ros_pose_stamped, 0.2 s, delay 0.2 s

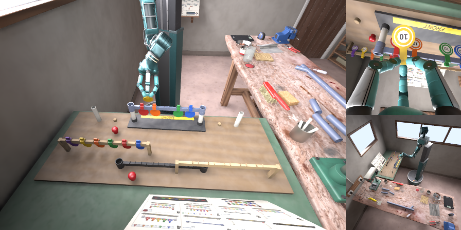R 478 256 167, 61 29 -74, -16 96 23, 9, tips 0 -15 153, 13 8 152, -7 4 149. Base. Camera 934 642 612, -62 -34 -71, -49 87 1
pose: {position: {x: 0.4782, y: 0.2556, z: 0.1668}, orientation: {x: -0.039, y: 0.932, z: 0.139, w: 0.332}}
gripper: {position: 0.0091}
thumb: {thumb_x: 0.0000, thumb_y: -0.0153, thumb_z: 0.1526}
index: {index_x: 0.0131, index_y: 0.0075, index_z: 0.1523}
middle: {middle_x: -0.0071, middle_y: 0.0041, middle_z: 0.1490}
base: {forward: 0.0000, left: 0.0000, turn_left: 0.000}

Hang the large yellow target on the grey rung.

pose: {position: {x: 0.4622, y: 0.3319, z: 0.1749}, orientation: {x: 0.019, y: 0.857, z: 0.235, w: 0.457}}
gripper: {position: 0.0000}
thumb: {thumb_x: 0.0000, thumb_y: -0.0107, thumb_z: 0.1505}
index: {index_x: 0.0091, index_y: 0.0015, index_z: 0.1493}
middle: {middle_x: -0.0070, middle_y: 0.0036, middle_z: 0.1488}
base: {forward: 0.0001, left: 0.0000, turn_left: 0.000}
